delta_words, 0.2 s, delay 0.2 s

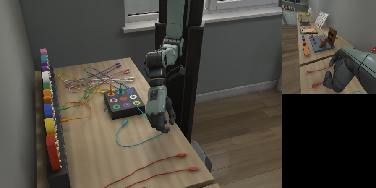R 106 681 835, 40 91 -13, -45 7 -89, 10, tips 22 36 129, 23 77 131, 8 52 90, -13 48 79. Base. Camera 840, 0 53 85, 100 1 0

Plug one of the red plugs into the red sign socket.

R right 56 down 30 near 35 tipnear 2 ccw 17 tipleft 2 open 1t500500500i499500500m500500499r500500500
